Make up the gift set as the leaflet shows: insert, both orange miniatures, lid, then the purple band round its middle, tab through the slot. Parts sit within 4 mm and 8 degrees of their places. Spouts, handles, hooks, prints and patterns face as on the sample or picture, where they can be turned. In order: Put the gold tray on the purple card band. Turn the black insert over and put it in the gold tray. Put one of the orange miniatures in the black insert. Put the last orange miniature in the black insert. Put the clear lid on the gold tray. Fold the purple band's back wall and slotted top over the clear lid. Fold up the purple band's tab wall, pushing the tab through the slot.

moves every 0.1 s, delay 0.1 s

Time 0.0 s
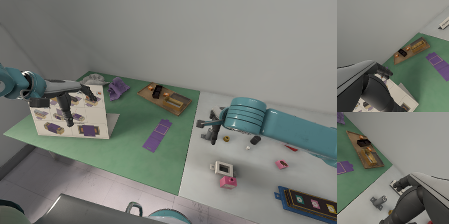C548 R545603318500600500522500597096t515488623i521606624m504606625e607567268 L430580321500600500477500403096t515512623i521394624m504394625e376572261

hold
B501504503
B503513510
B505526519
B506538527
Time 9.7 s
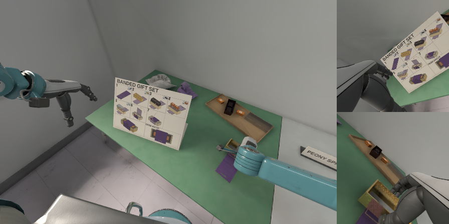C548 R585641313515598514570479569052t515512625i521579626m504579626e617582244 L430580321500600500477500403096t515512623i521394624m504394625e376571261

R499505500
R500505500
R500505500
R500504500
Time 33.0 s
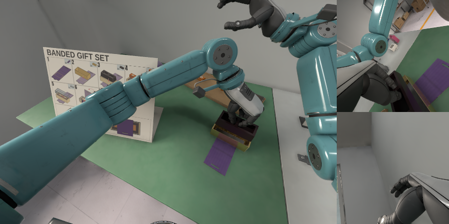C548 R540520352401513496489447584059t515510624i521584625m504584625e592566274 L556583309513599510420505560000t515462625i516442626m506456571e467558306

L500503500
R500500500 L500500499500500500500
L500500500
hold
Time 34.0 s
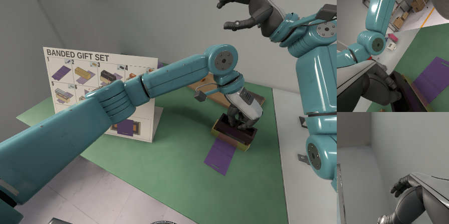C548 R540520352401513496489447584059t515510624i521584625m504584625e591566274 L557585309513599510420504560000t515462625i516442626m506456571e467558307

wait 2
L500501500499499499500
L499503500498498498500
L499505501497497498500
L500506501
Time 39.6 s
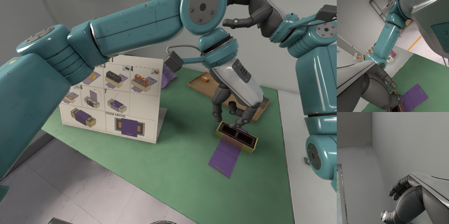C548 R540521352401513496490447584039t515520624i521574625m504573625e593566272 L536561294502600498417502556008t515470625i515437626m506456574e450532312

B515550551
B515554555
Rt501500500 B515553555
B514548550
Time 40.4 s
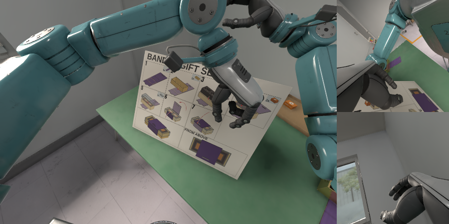C548 R540521352401514496489447584039t515520624i521574625m504573625e593566273 L536561294502600497417503556009t515470625i515437626m506456574e450532312

hold
hold
hold
hold
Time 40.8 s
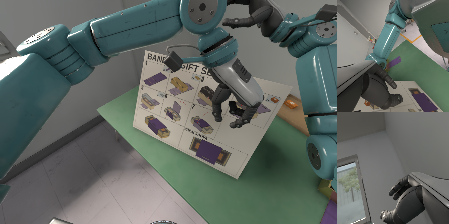C548 R540521352401513496489447584039t515520624i521574625m504573625e591566274 L536561294502600498417503556008t515470625i515437626m506456574e448532312

hold
R504502500499502499500
R509506499497504497500
R517511498494507495500
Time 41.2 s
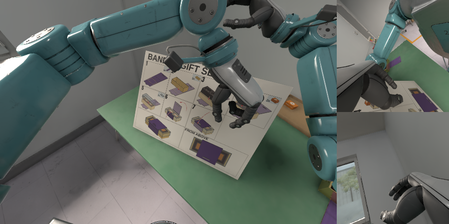C548 R541521352401515498490448585039t515520624i521574625m504573625e592566273 L536561294502600498417503556009t515470625i515437626m506456574e448532312

R524515498491510493500
R533520498488514490500
R539523497486517488500
R542526496485518487500
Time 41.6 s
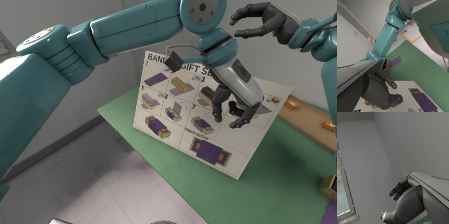C548 R553529352404527511500462592039t515520624i521574625m504573625e602567266 L536561294502600498417503556009t515470625i515437626m506456574e448532312

R543527497484519486500
R543527498483519486500
R543526497483519486500
R543526497484519487500
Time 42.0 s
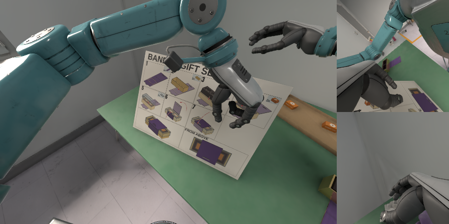C548 R571541351417549527521483596039t515520624i521574625m504573625e616562255 L536561294502600498417503556008t515470625i515437626m506456574e448532312

R543527498484519486500
R542527499484519486500
R542527499484519486500
R542527499484519486500e503486500
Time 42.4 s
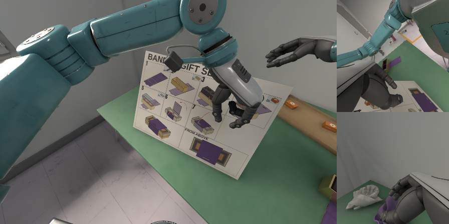C548 R590554351438571533546498589039t515520624i521574625m504573625e622556250 L536561294502600498417503556008t515470625i515437626m506456574e448532312

R542527500484519486500e500486504
R541528500483520486500
R541528500483520486500
R541528501484519486500
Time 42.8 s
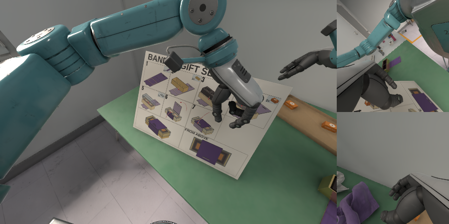C548 R609566350463589528569507572039t515520624i521574625m504573625e622551251 L536561294502600498417503556008t515470625i515437626m506456574e448532312

R541528501484519486500
R541528501484518486500
R539528501485517487500
R533528501487515488500
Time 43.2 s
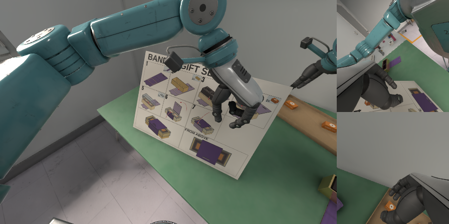C548 R628578350487598513587505549039t515520624i521574625m504573625e617549259 L536561294502600498417503556008t515470625i515437626m506456574e448532312

R526526502490512490500
R516523501493508494500
R507519501497504497500
R502511500
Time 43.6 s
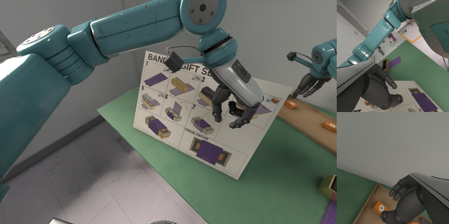C548 R638589349499600500594501534039t515520624i521574625m504573625e608548267 L536561294502600498417503556008t515470625i515437626m506456574e448532312

hold
hold
hold
R501505501499501500500
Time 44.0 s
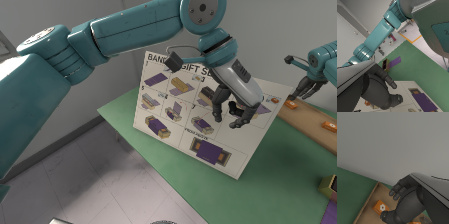C548 R639590349500600500594500533039t515520624i521574625m504573625e608549268 L536561294502600498417503556008t515470625i515437626m506456574e448532312

R501510501
R501515500
R500518500
R500516500500501500500
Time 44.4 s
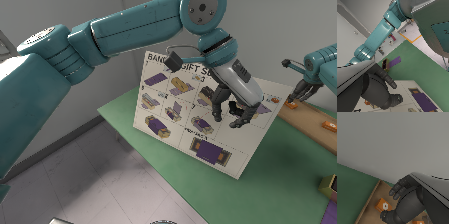C548 R639595349500600499595500532039t515520624i521574625m504573625e606551268 L536561294502600498417503556008t515470625i515437626m506456574e448532312

R500512500
R500506500
hold
hold
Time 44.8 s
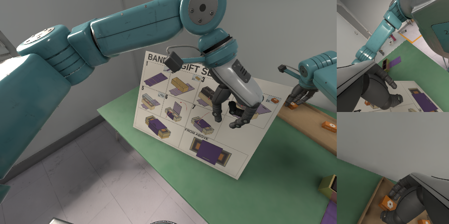C548 R639599349500600499595500532039t515520624i521574625m504573625e606553269 L536561294502600498417503556008t515470625i515437626m506456574e448532312

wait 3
R501500500
hold
hold
R500500500
hold
Rt500502500i500498500m500497500
Rt500505500i500496500m500495500
Rm500495500
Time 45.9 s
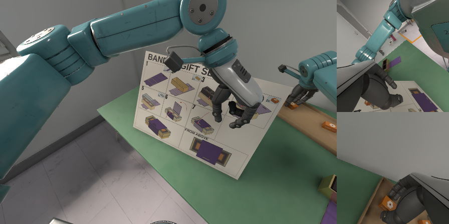C548 R639599349500600499595500532038t515520624i521573625m504573625e606553269 L536561294502600498417503556008t515470625i515437626m506456574e448532312

Rt500504500i500496500m500495500
Rt500504500i500496500m500495500
Ri500496500m500495500
Rt499504500i500496500m500495500
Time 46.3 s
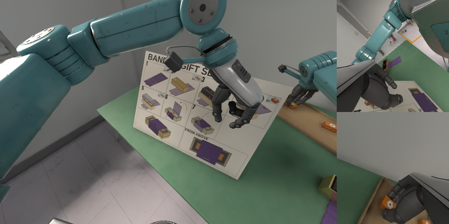C548 R639599349500600499595500532027t516525624i521568625m504567625e606553269 L536561294502600498417503556008t515470625i515437626m506456574e448532312

Rt499504500i500496500m500495500
Rt499499500i500496500m500499500
Rt500499500i500496500m500500499
Rt500504499i500499500m500498499
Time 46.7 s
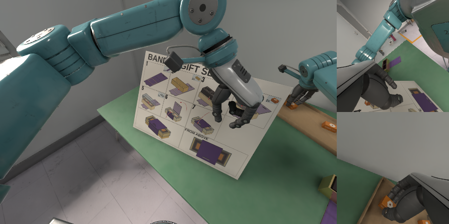C548 R639599349500600499595500532022t515527625i521564625m504563626e606553269 L536561294502600498417503556008t515470625i515437626m506456574e448532312

Ri500501500
hold
hold
R500494500i500499499
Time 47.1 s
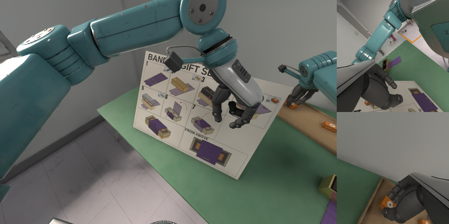C548 R639599349500600499595500532022t515527624i521564626m504563626e606553269 L536561294502600498417503556008t515470625i515437626m506456574e448532312

R500487499
R499476496
R498469491e514487490
R496466480
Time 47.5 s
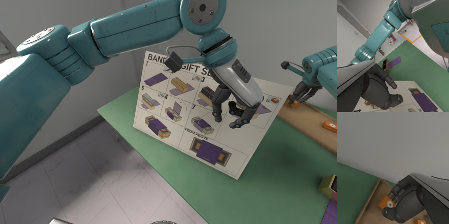C548 R639594349500600499595500532021t515528624i521564625m504563626e607551268 L536561294502600498417503556009t515470625i515437626m506456574e448532312

R494468469
R492472464
R492477466
R494484475
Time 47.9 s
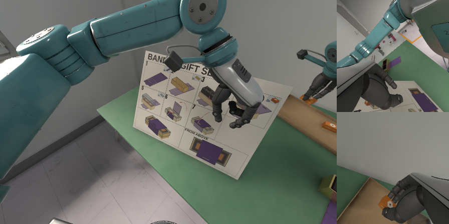C548 R637580338500600500595500532021t515528624i521564625m504563626e618548258 L536561294502600498417503556008t515470625i515437626m506456574e448532312

R497490484
R499495492
hold
hold
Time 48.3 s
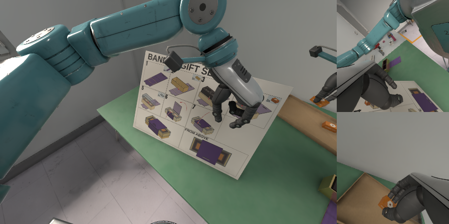C548 R635575330500600500595500532021t515528624i521564625m504563626e622547252 L536561294502600498417503556008t515470625i515437626m506456574e448532312

hold
B498498495
B493495481
B487492464
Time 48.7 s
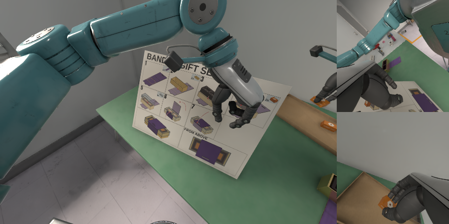C548 R635575330500600499595500532021t515528624i521564625m504563626e622547253 L536561294502600497417503556009t515470625i515437626m506456574e447531312

B483490451
B481489446
B482489450
R499500500 B487492463
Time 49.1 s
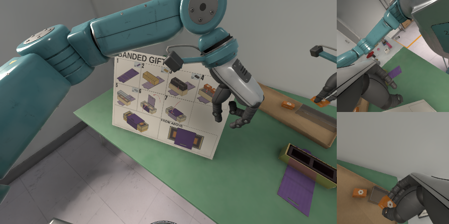C548 R635575330500600499595500532021t515528624i521564625m504563626e620547256 L536561294502600498417503556009t515470625i515437626m506456574e445532312

B494496481
hold
hold
hold
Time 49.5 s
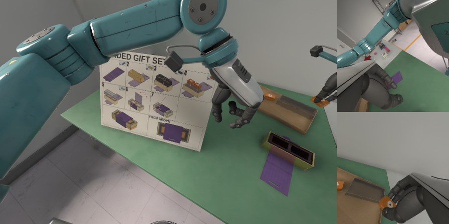C548 R635575330500600500595500532021t515528624i521564625m504563626e622547252 L536561294502600498417503556009t515470625i515437626m506456574e448531312

hold
hold
hold
R495501497500498500500
R489502492500496500500
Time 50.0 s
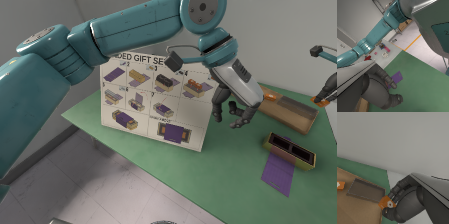C548 R635575330500600499595500532021t515528624i521564625m504563626e622547252 L536561294502600498417503556009t515470625i515437626m506456574e448531312

R481503484500493500500
R473505478500490500500
R466506474500487500500
R462506472499485501500
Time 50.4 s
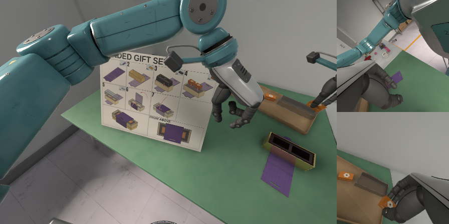C548 R627577324501600500591500541021t515528624i521564625m504563626e625549246 L536561294502600498417503556009t515470625i515437626m506456574e448532312

R461507471499485501500
R461507470499485500500
R461508470500485500500e507500482
R461509471500486501500
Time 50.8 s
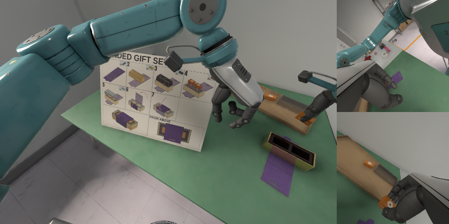C548 R611579312501600500580500560021t515528624i521564625m504563626e629552238 L536561294502600498417503556009t515470625i515437626m506456574e448532312

R465513474499487501500
R472517479499489501500
R483517487499493501500
R492514494
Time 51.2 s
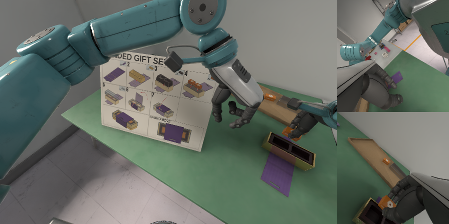C548 R596585301501600500568500574021t515528624i521564625m504563626e631553232 L536561294502600498417503556009t515470625i515437626m506456574e448532312

R497508498
hold
R500500500
hold
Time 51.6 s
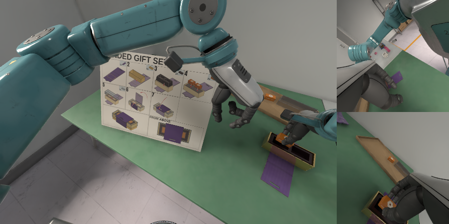C548 R594589299500600499566500575021t515528624i521564625m504563626e631554232 L536561294502600498417503556009t515470625i515437626m506456574e448532312

hold
hold
hold
R500500501
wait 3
R499501501499498498500
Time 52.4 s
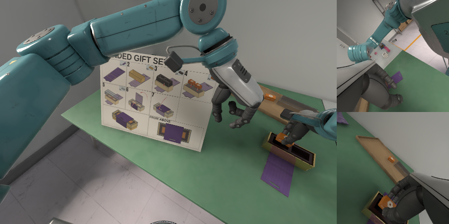C548 R594589300500600499566501575021t515528624i521564625m504563626e630554232 L536561294502600498417503556009t515470625i515437626m506456574e448532312

R498502501498497496500
R499504500497497496500
R500505500
R500506500
